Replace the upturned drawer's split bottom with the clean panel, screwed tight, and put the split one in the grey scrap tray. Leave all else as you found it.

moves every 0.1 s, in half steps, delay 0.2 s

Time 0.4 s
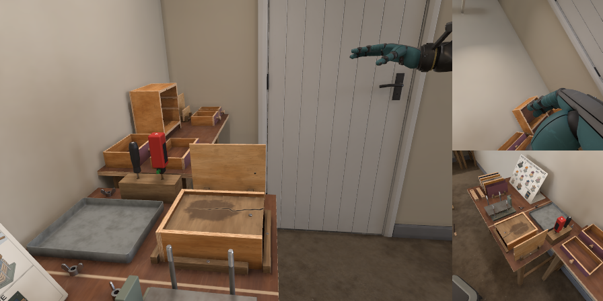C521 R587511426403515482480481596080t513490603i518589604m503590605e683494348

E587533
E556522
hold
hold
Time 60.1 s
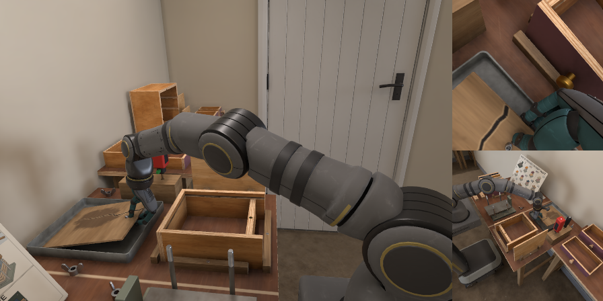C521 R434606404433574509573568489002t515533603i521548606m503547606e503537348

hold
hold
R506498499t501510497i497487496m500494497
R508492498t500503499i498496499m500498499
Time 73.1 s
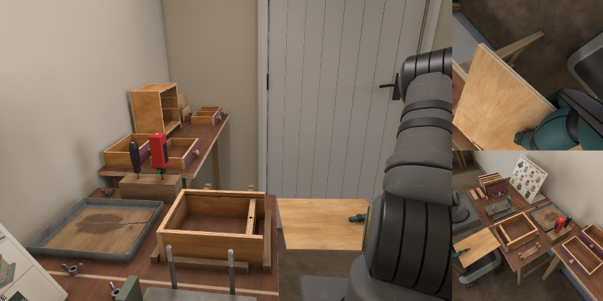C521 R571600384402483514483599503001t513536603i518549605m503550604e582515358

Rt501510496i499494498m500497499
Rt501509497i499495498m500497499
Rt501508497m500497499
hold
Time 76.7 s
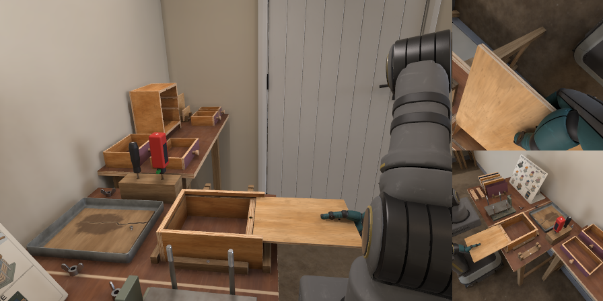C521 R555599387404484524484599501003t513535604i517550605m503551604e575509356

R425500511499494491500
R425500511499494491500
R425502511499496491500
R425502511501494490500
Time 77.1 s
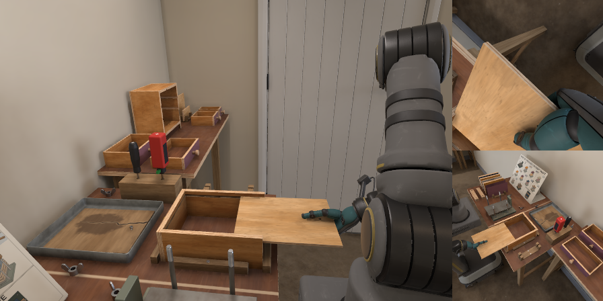C521 R544599389403488521488599500003t513535604i517550605m503551604e569506355

R425502511499494491500
R428502511499494491500t500507498m500499500
R438502508500496493500
R451502507500498493500
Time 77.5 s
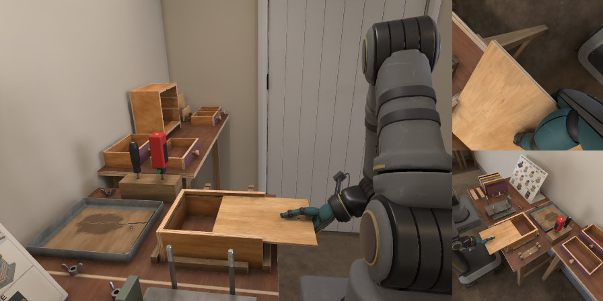C521 R531600390402493518493600500002t513535604i517549605m503550604e563504353

R468502505t500509497
Rt500508497
hold
hold
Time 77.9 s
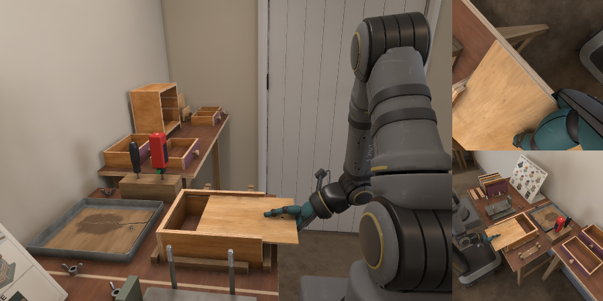C521 R523600391401497516497600500003t512533604i517548604m503550604e559503352

R498500501
hold
Rt501509497
hold
Rt501508497i500498499
Rt500503499i500499500
Rt500499500i500501500
Rt500499500m500501500
Rt500498500i500502500m500503500
Rm500502500
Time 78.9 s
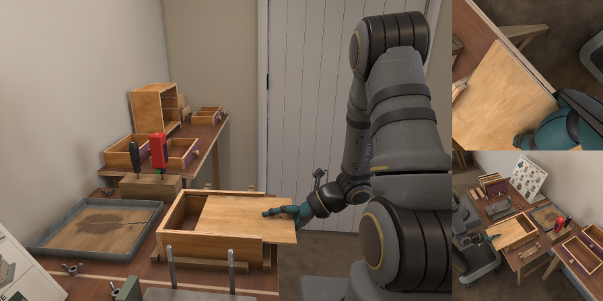C521 R522600391401498516498600500004t512532604i517549605m503550604e559503352

R500500500i500501500m500499500
R514500496i500498500
R532500495499498498500i500498500
R558502492
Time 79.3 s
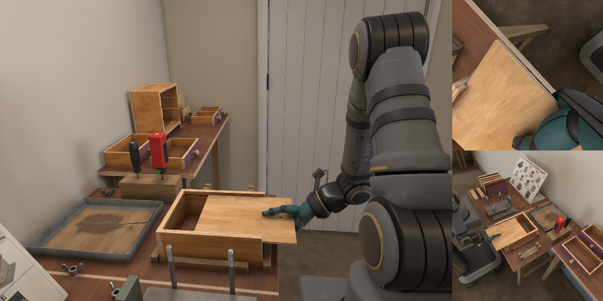C521 R522600392401498516498600500007t512531604i517551605m503551604e559503352

R576500488500496496500
R585500488
R585496488
R556490493501498497500
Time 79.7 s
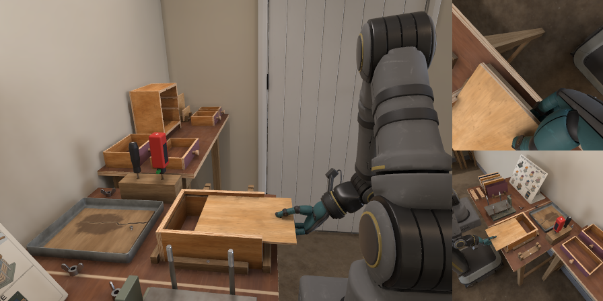C521 R532600390401499515499600500006t512530604i517549605m503550604e561503352

R520480498
R476480502t500497500i500501500
R447488505i500502501m500501501
R431496508
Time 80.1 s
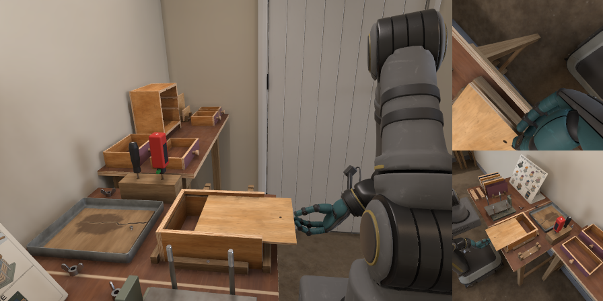C521 R541598389401500514500600500006t512531604i517549605m503550604e564503351

R427500510
R433500508t501499500
R447500508
R465500504
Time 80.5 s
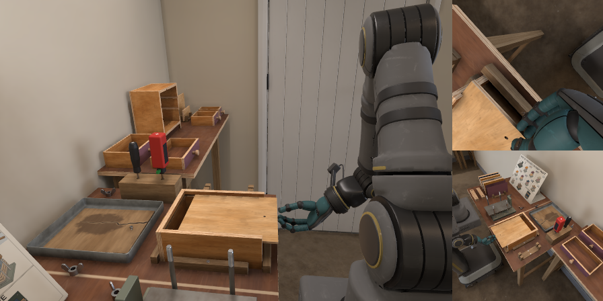C521 R530598390401500514500600500010t512528604i517551605m503551605e561501350

hold
Ri501501499
hold
hold
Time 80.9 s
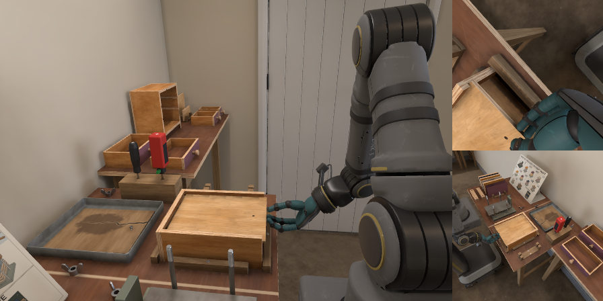C521 R525598391401500514500600500011t513527604i517551605m503551605e558501349

Ri500501500m500501500
R497498499i500500501
R494498501
R489498502
R488498503
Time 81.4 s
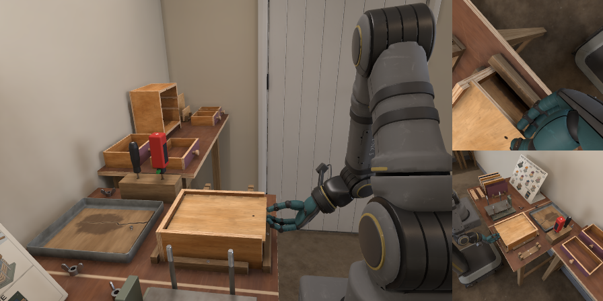C521 R525598391401500514500600500012t513527604i518552605m503552605e558501349

R488498503
R488498503
R489500502
Ri499501500
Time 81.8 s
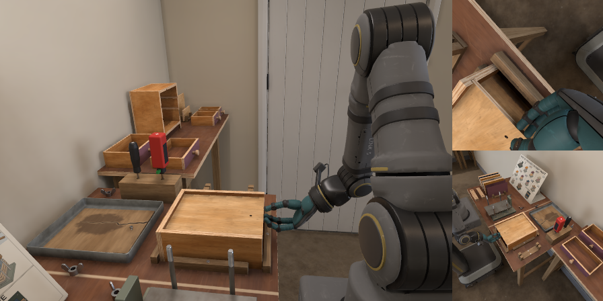C521 R523597391401500514500600500011t513527604i518551605m503552605e558500349

hold
hold
R512496497
R531492494
R549490493
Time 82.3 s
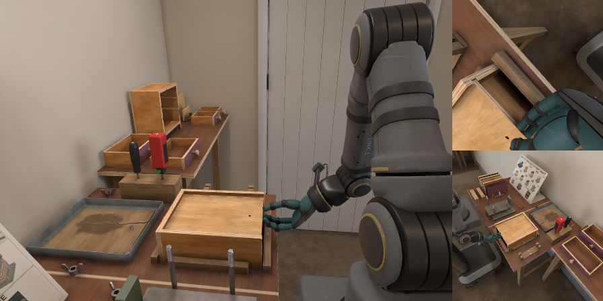C521 R522597391401501514501600500011t513527604i517551605m503552605e557500349

R552492493i501500500
R536494495
hold
hold
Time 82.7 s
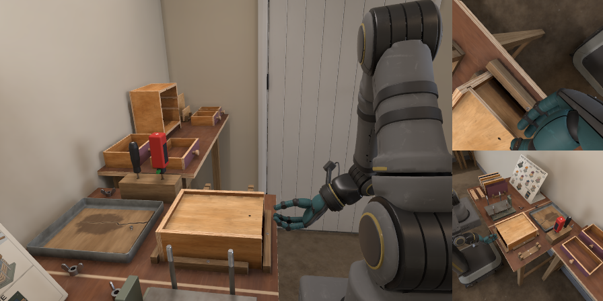C521 R530596390401500514500600500012t513527604i518552605m503552605e559500348

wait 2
Rt500498501i500502501
Rt500491502i499511502m500495497
Rt499478502i497524502m501485480
Rt500470499i497531498m502484465
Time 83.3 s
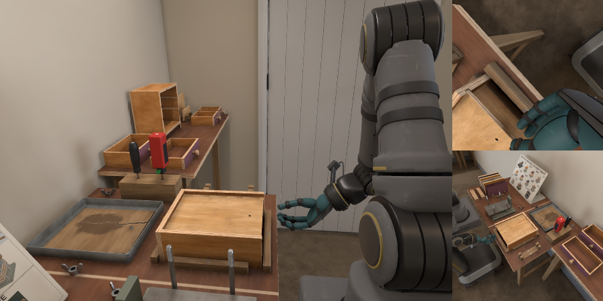C521 R531596390401500514500600500014t513526605i518553606m503552605e560500348

Rt501471497i496526496m501492465
Rt501481497m501499480
Rm500500493
Rm500500496
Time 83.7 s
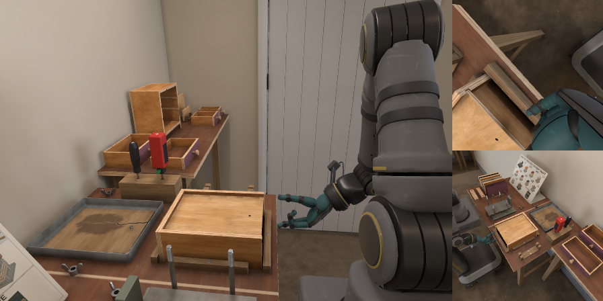C521 R531596390401500514500600500052t513495605i514584606m505536568e560500348

hold
R498494501506492499500t500505501i500494501
R498482504516478495500t500509499i500489497
R500466507531458489500t500512495i500489495
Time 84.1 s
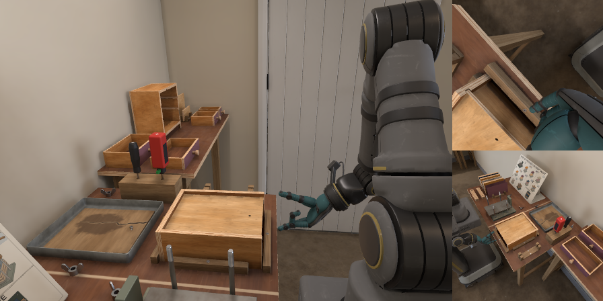C521 R531596390401500514500600500060t513490603i513589604m505536563e560500348

R498452508542442485500t500513488i500489488
R496444509552430482500t500511488i500489489
R494440510555426482500t500511491i500490492
R487440510557424483500t500511496i500490497
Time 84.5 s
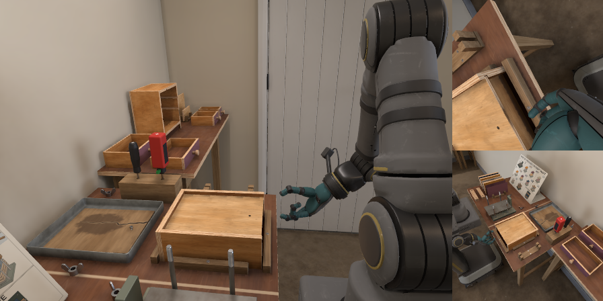C521 R531590390401506490504598519036t513506597i513572596m505536563e559499346

R474444510557424486500t501510498i501490499
R456450512558424488500t501510499i501495500
R436458514559424489500i501495500
R418466515559424494500t499498500i500499500
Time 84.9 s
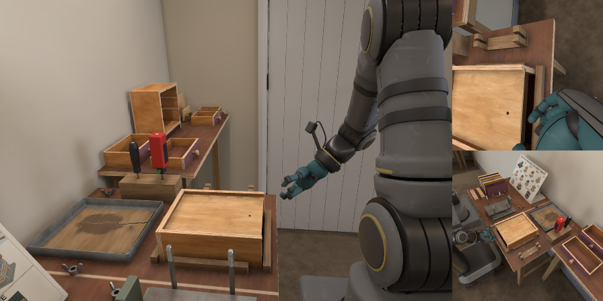C521 R529581391415525453498586551017t514518591i514560591m505536563e557496341

R403474516560424496500t500500499i501493498m500500498
R392478516558424497500t500499500i500498500m500501500
R387480516559424498500t501503500
R383480514559424498500t500503499i500497499m501500500
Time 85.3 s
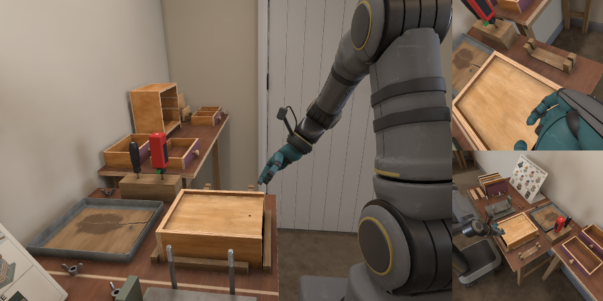C521 R517576393443549434473565571012t514520590i515555590m505536562e554495339

R383480514560426500500t501509497i502491496m500500497
R378484512560426500500t500500501i500501501m500500501
R371486512559428503500t500498501i499504502m500500501e468514521
R360492514559428503500e463522528
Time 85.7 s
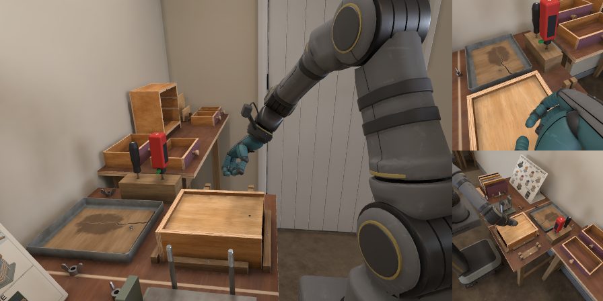C521 R498574395474573436440540570004t515526589i516550589m505537560e548496340

R351496514559430506500
R342502515560430507500
R338504515559432510500
R342510515556436509500
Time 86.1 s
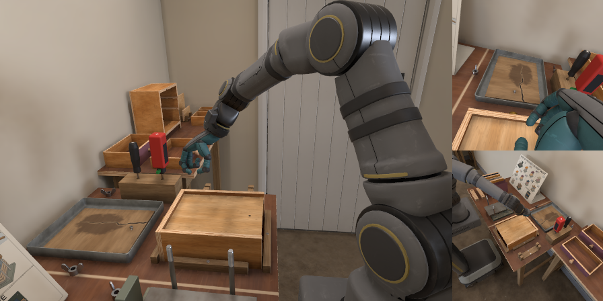C521 R476573398496591459414518548010t514523590i514556592m505537562e542499345

R353518513550442511500
R372538514542452508500
R391562512529466506500
R412586511518480503500
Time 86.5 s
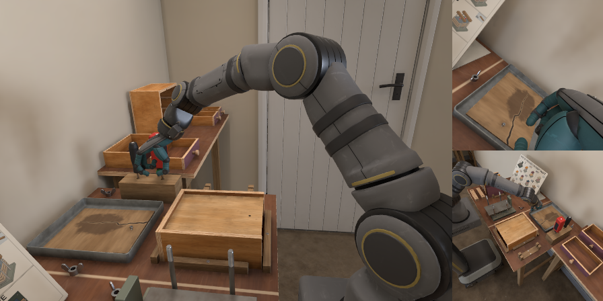C521 R450575402501599489401503515011t514523590i514556592m505537562e531508351

R430602510
R448608509
R463608508
R477594504
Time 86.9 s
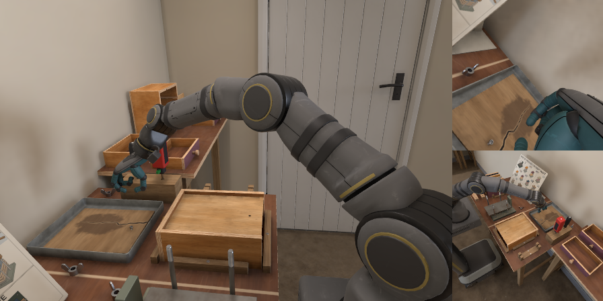C521 R435589404500600499400500503011t514523590i514556592m505537562e520522356

R488574503
R496548500
hold
hold
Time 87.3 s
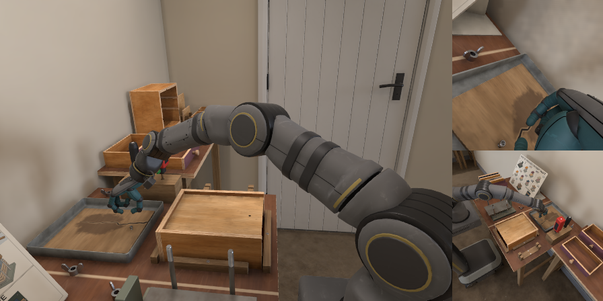C521 R430604405500600499400500503011t514523590i514556592m505537562e514533359

hold
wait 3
R502500499
R503500501
hold
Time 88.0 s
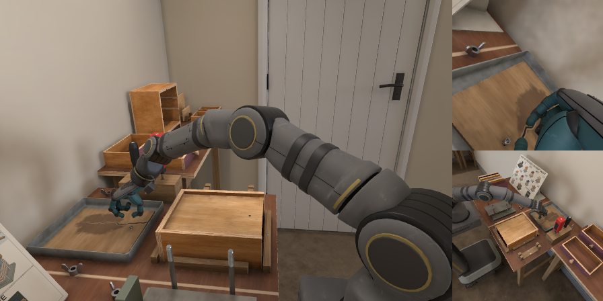C521 R431606405500600499400500504011t514523590i514556592m505537562e514535360

hold
hold
R499514498
R499528498
R499536498
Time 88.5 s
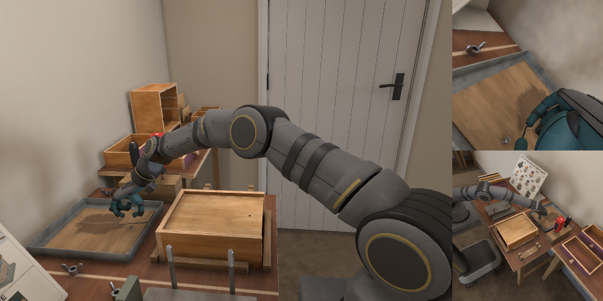C521 R431606405500600500400500504011t514523590i514556592m505537562e514534360

R500534500
R500530500
R500524500
R500516500
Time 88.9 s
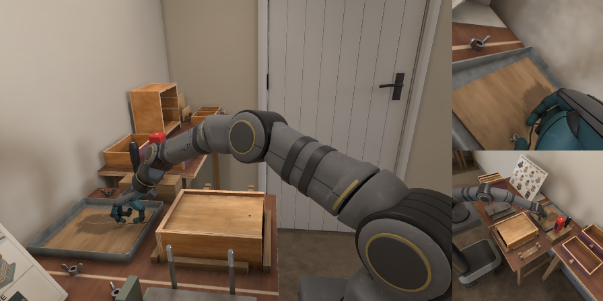C521 R431611405500600499400500504011t514523590i514556592m505537562e514537360

hold
hold
hold
Rt500505500i500495500
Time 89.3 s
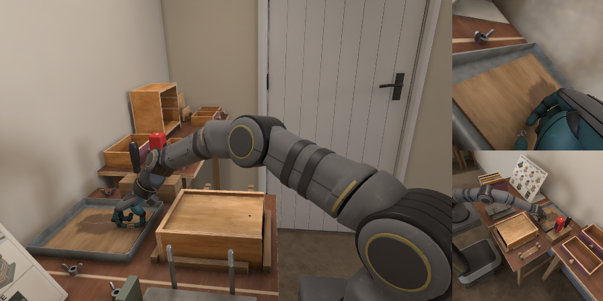C521 R431615405500600499400500504011t514523590i514556592m505537562e514539361

hold
Ri500495500
Ri500495500
Rt500501500i500495500
Rt500501500i500495500
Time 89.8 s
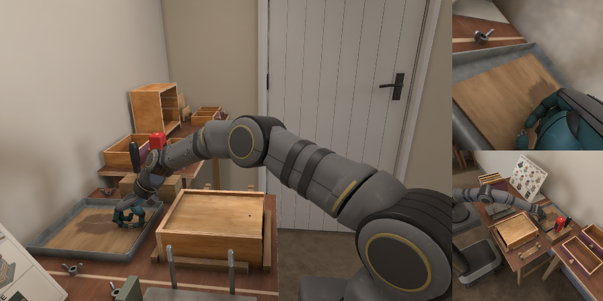C521 R431615405500600499400500504004t514527590i515551592m505537562e514539361

Rt500502500i501495499
Rt500503500i501495499
Rt500501499i500499499
Rt500502498i500498498m500500498
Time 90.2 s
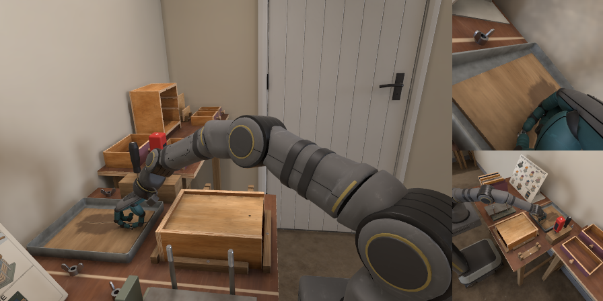C521 R431615405500600499400500504001t514528590i516546592m506537562e514539361

Rm500500497
Rt501503499i501497499
Rm500500497
hold
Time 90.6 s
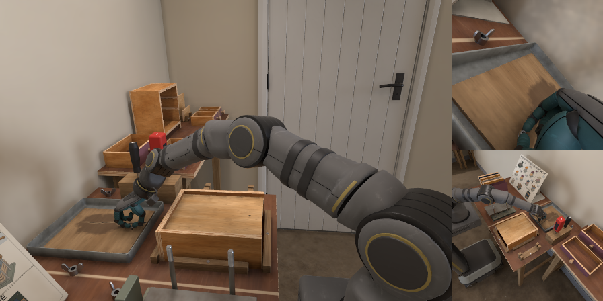C521 R431615405500600499400500504000t514528590i516545591m506537560e514539361

Ri500497499m500500498
hold
hold
R500498500
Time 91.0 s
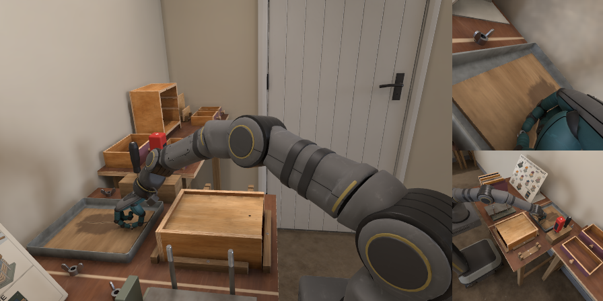C521 R431615405500600499400500504000t514528590i516545592m506537558e514539361

R499494503
R499488503
R498480501
R497470499
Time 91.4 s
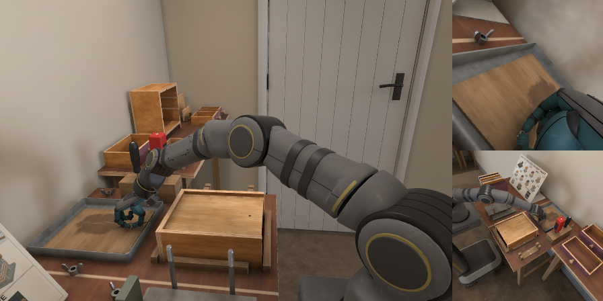C521 R431614405500600499400500504000t514528590i516545592m506537557e514539361

R496468498
R496476498
R497486499
hold
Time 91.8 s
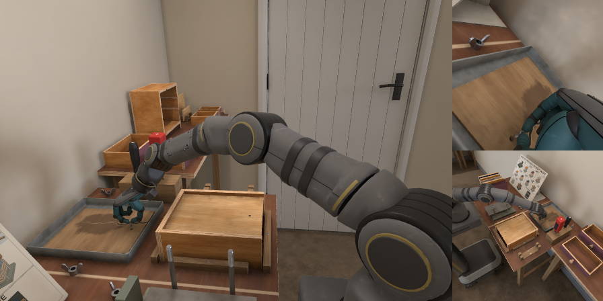C521 R430610405500600499400500504000t515528590i516545592m506537557e514537360

hold
hold
R504478500
R506454499
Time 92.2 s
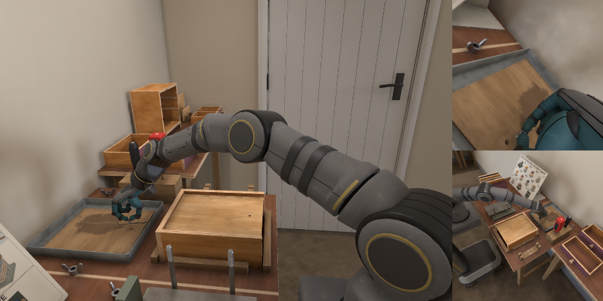C521 R430609405500600500400500504000t515528590i516545592m506537557e514536360

R509426499
R512410497
R521408497
R535418493
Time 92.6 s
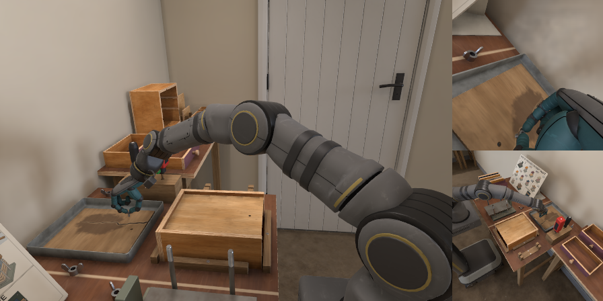C521 R431601405500600500400500504000t515528590i516545592m506537557e515533359

R555442491
R575464489
R592482487
R602494485
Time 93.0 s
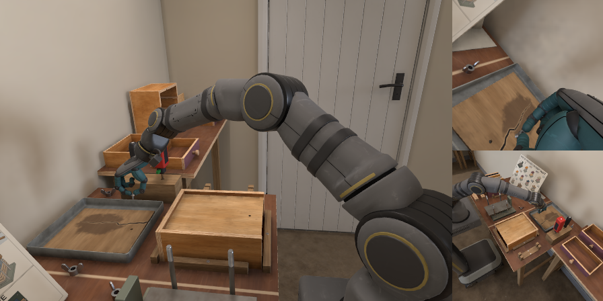C521 R438588404500600500400500504000t515528590i516545592m506537557e520522357

R606500483
R607502482
R608502484
R608502484
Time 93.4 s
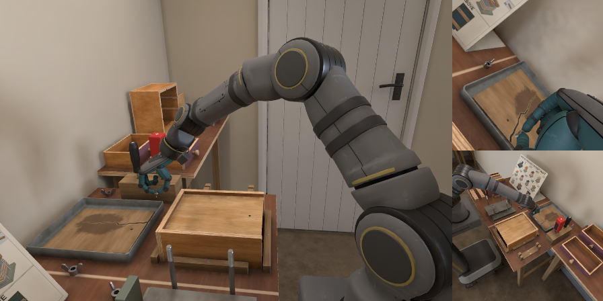C521 R455587401499600500400499504000t515528590i516545592m506537557e532510354

R608502484
R607502485
R607502485
R607504485
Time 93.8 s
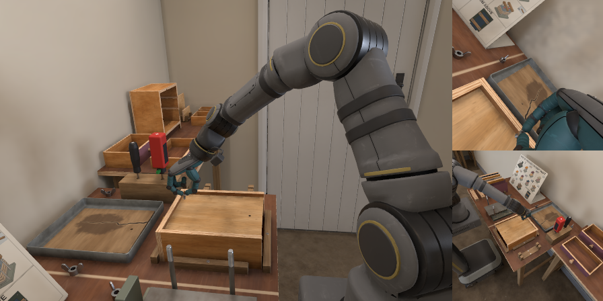C521 R473587398499600500400499504000t515528590i516545592m506537557e543502350

R602504485
R598506485
R590510488
R582514490
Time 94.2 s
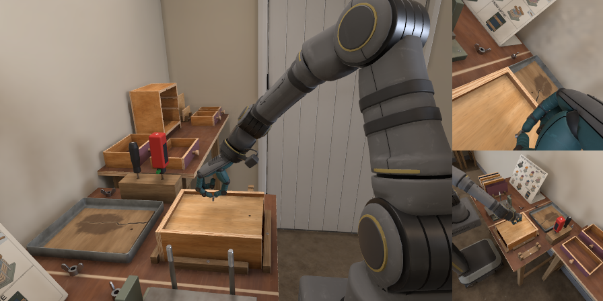C521 R491588396499600500400499504000t515528590i516545592m506537557e551497344

R574518492
R565520493502500499500
R553520495
R539516496
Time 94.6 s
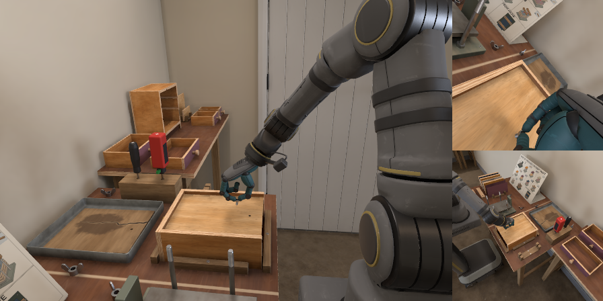C521 R505590394499600500400499504000t515528590i516545592m506537557e555495340

R522510499
hold
hold
hold
